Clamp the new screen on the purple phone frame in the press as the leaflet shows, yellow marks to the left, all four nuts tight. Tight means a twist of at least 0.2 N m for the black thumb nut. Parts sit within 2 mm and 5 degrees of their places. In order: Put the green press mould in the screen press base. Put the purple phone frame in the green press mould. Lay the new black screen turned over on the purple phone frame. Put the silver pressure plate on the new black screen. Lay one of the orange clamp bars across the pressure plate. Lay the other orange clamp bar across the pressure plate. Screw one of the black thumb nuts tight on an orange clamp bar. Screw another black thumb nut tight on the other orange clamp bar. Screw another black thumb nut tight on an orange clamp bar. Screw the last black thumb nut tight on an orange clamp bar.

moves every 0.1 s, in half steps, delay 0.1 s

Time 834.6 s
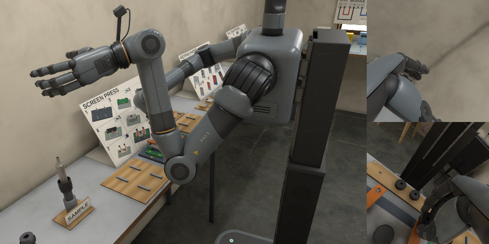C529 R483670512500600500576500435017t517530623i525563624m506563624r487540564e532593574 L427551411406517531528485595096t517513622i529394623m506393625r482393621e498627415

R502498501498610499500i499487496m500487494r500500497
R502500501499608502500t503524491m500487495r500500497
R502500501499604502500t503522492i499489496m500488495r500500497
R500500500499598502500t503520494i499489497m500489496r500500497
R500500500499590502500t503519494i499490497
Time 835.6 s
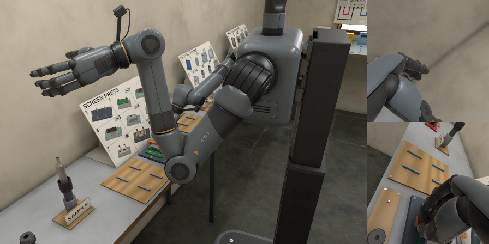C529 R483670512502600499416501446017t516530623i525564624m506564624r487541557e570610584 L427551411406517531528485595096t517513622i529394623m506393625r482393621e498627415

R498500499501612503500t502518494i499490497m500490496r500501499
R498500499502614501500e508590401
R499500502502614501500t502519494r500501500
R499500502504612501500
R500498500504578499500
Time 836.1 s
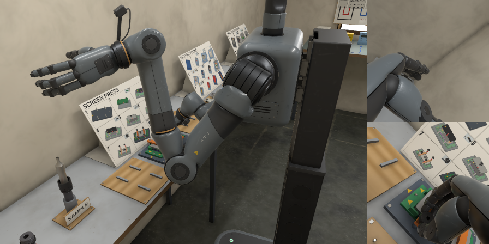C529 R483670512500600498412501548017t517530623i525563624m506563624r486543556e573634556 L427551411406517531528485595096t517513622i529394623m506393625r482393621e498627415

R500498500503532499500
hold
R501498503
Rt502517495i499492498m500492497
Rt501508498i500496499m500496499
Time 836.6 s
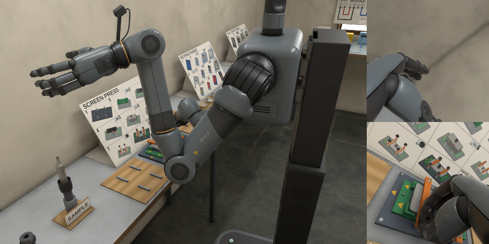C529 R482670512500600499427501568017t516530623i525563624m506563624r486543557e571636551 L427551411406517531528485595096t517513622i529394623m506393625r482393621e498627415

R501498503500496500500t499500500i500500499m500501500
R501498503500482500500t500499500i500501500e502490526
R501500503500464500500t500499500i500502500m500502500
R502500501500436500500t500498500i500502500m500502500
R502500501500406500500i500502500m500503500e518446597
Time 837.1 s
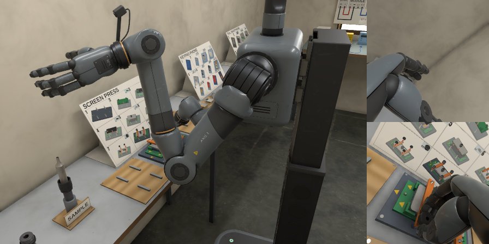C529 R482670512500600499418501557021t517527624i525565624m506565624r486543557e572634556 L427551411406517531528485595096t517513622i529394623m506393625r482393621e498627415

R502500501500390500500
R502498501498386499500r500500501
R501498498496386499500t500499500m500501500r500498504e473398592
R501496498496386501500
R499496502497396501500r500499504
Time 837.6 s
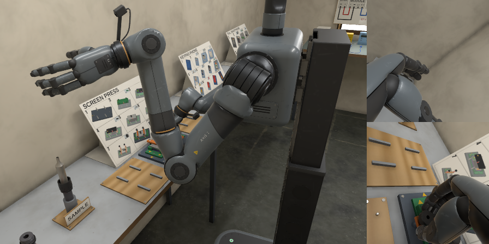C529 R483670512501600501407501464025t517526623i525568624m506568624r487542558e571614581 L427551411406517531528485595096t517513622i529394623m506393625r482393621e498627415

R499496502497408501500i500501500r500499504
R499498502498412499500r500499505
R499498504499414497500e425440496
R500496500499414497500r500500503
R501496496496408499500
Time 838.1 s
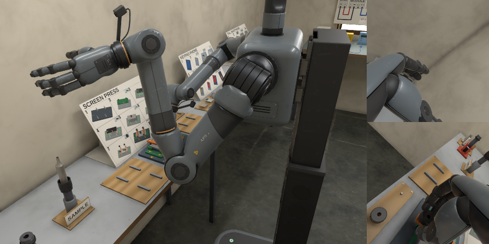C529 R483671512501600501478501403026t517525623i526569624m506568624r487540565e548589587 L427551411406517531528485595096t517513622i529394623m506393625r482393621e498627415

R501496498496396499500
R499496497498388499500
R499496497501388498500
R499498497501386498500e423498427
R499498497500386500500
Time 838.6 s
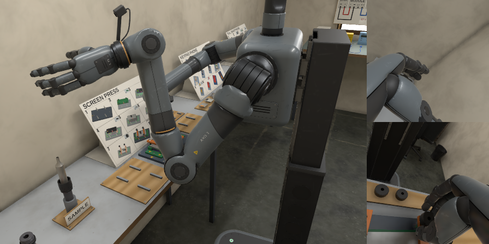C529 R483670512500600500570500429026t517525623i526569624m506568624r487540567e529591572 L427551411406517531528485595096t517513622i529394623m506393625r482393621e498627415

R499498497500386500500
R501498498501388498500e454486438
R501498498501414498500
R498500499502458501500
hold
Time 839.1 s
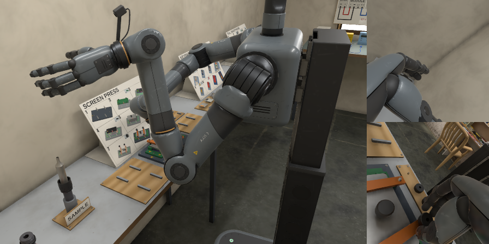C529 R483670512501600499600499509027t517525623i526569624m506568624r487540567e519589560 L427551411406517531528485595096t517513622i529394623m506393625r482393621e498627415

hold
hold
Rt500505500i500496500m500495500
R501498498500506500500
R501498498500522500500t500502500i500496500m500495500
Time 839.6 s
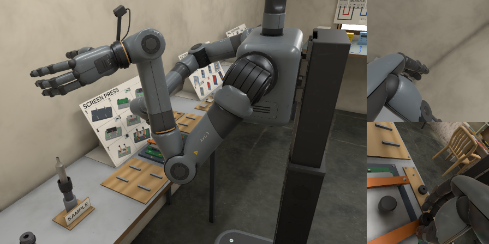C529 R483670512501600500599499514025t517526624i525568624m506567624r487540567e518589559 L427551411406517531528485595096t517513622i529394623m506393625r482393621e498627415

R502500501498542499500t500499500i500496500m500499500
R502500501498572499500t501511497i500496499m500495498r500500499e524506536
R502500501500598500500t502523493i499493498m500491496r500500497
R502500501500610500500t503528490i499490497m500488495e553506567
R502500501500612500500t504525491m500489495r500500497
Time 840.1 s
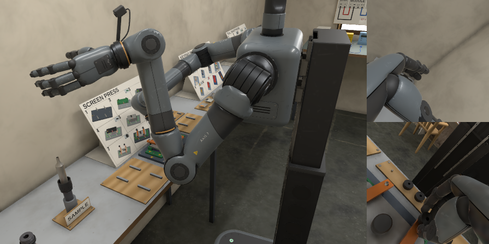C529 R483670512501600500592500462018t516529623i525564624m506563624r487540565e524591566 L427551411406517531528485595096t517513622i529394623m506393625r482393621e498627415

R503500499498612499500t504524492i499489496m500488495r500500497
R503500499497612501500t504522493r500500497e578494569
R502500501499608502500t503521493i499490497m500490496r500500497
R502500501500604500500t503519494i499492498m500491497r500500497
R502500501500594500500t503517495
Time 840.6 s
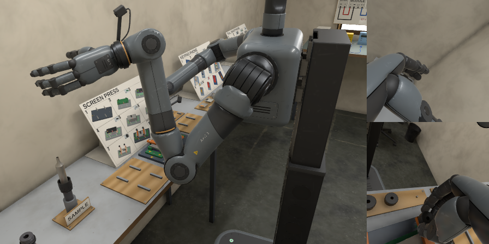C529 R483670512501600500502500400017t516531623i525564624m506563624r487540560e546589587 L427551411406517531528485595096t517513622i529394623m506393625r482393621e498627415

R502500501499586502500t503516495i499492498m500491497r500501498
R503500499499580502500t502515496
R501500498499582502500t502514496i499492498m500492497r500501499
R501500498499584502500r500501499
R501502498501590503500t502513496i499493498m500493497r500501499
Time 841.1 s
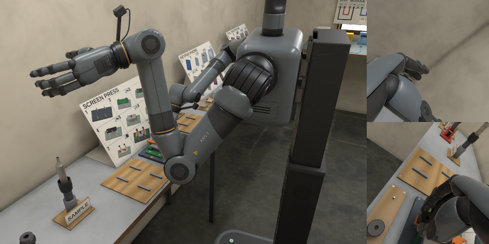C529 R483670512502600499428501430017t517530623i525564625m506563625r487542558e563600588 L427551411406517531528485595096t517513622i529394623m506393625r482393621e497627415

R501502498501600503500i500494498r500501499
R501500498501610503500
R500500500502614501500
R498500499502614501500t501515496i499492498m500492497
R498500499504614501500t501517495e479572387
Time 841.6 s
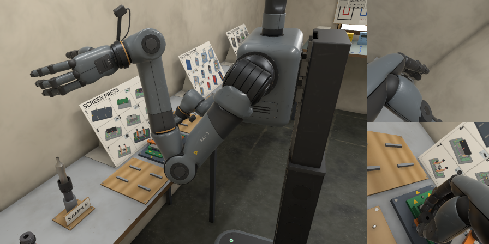C529 R483670512501600498402501522017t517530623i525564624m506563624r486543556e573628567 L427551411406517531528485595096t517513622i529394623m506393625r482393621e497627415

R500500500504590499500
R500500500503546499500
Rt502516495
hold
hold
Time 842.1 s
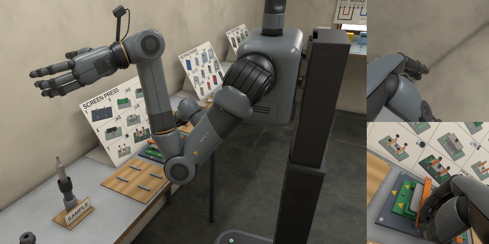C529 R482670512500600499427501568017t516530623i525564624m506563624r486543556e569634554 L427551411406517531528485595096t517513622i529394623m506393625r482393621e498627415

Rt501509498i500496499m500496499
R501500503500494500500t500501500i500499500m500499500
R501500503500478500500t500499500i500501500m500501500
R502500501500458500500t500499500i500502500m500502500
R502500501500426500500t499499500i500502500m500503500e515458579
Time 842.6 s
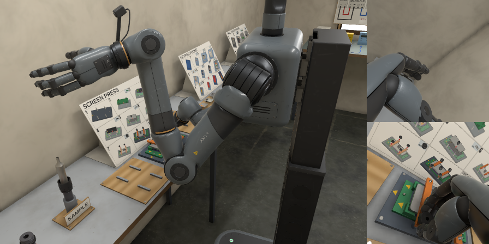C529 R483670512500600499419501559020t517528624i525565625m506564625r486543556e571632559 L427551411406517531528485595096t517513622i529394623m506393625r482393621e498627415

R500500500500400500500t499498500i500502500m500503500
R500500500498390499500t499497500i500502500
R502500501498386499500t500498500e490404596
R502498501497386501500m500501500r500499504
R500496500496390501500m500501500r500498506
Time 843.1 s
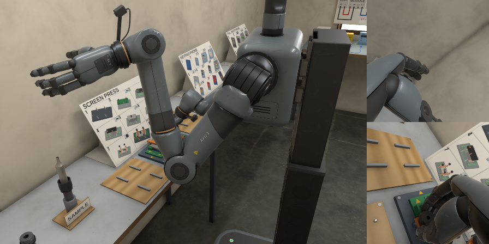C529 R483671512501600501402501478026t516525624i525568625m506567625r486543556e571616580 L427551411406517531528485595096t517513622i529394623m506393625r482393621e498627415

R499496502496402499500m500501500r500498507
R499496504498414499500r500499505
R497498501498420499500r500500504
R497498501498420499500t501500500
R500496500498420499500
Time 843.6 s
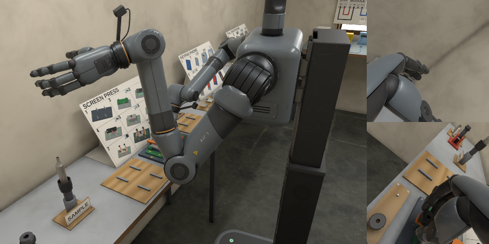C529 R483671512501600501457501410027t516525624i525568625m506568625r487540565e553589590 L427551411406517531528485595096t517513622i529394623m506393625r482393621e498627415

R501496498499412497500
R501498498499400497500
R501498496499390497500
R499496496501388498500
R499498497500386500500
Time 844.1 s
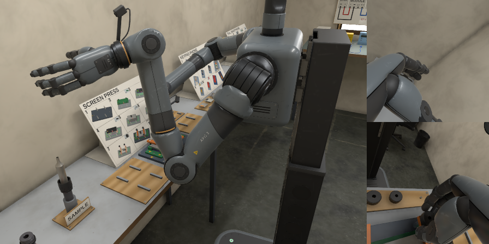C529 R484670512500600500552499414027t517525624i525569625m506569625r487541566e532589576 L427551411406517531528485595096t517513622i529394623m506393625r482393621e498627415

R499498497500386500500e434496427
R501498498501388498500
R499498497503388499500
R499500497503408499500e466486450
R500498500502452501500
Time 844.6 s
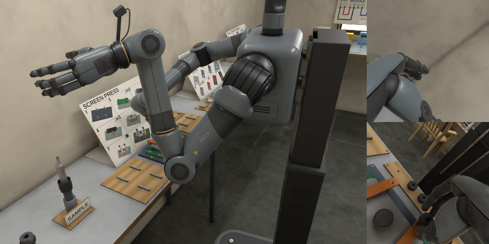C529 R483670512501600499600499493027t517525624i525569625m506569625r487541566e520588562 L427551411406517531528485595096t517513622i529394623m506393625r482393621e498627415

R500498500
hold
hold
Rt500506500i499494500m500495500
R501500498500504500500
